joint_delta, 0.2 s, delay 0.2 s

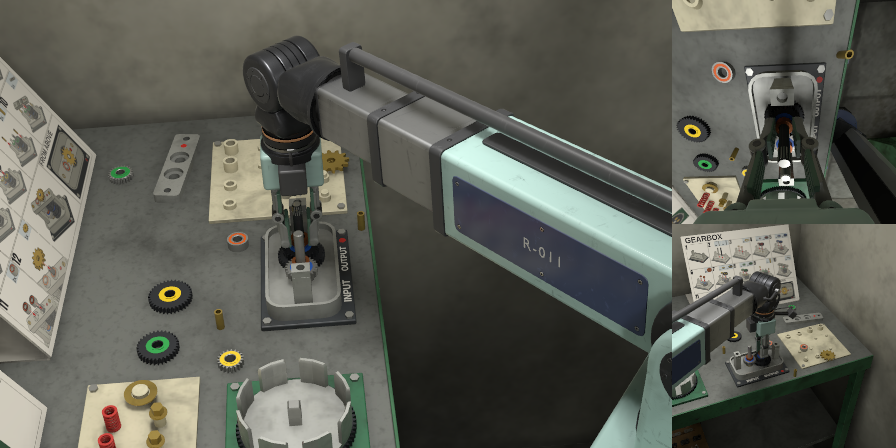R joints 17 85 78 76 0 -85 36, 635 -179 67, 0 0 -100, -79 -61 0, 21. Torso joints 715. Base. Camera -43 654 934, 47 -63 -62, -83 -56 -5

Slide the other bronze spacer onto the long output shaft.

R500494500500500507500479 B500500500
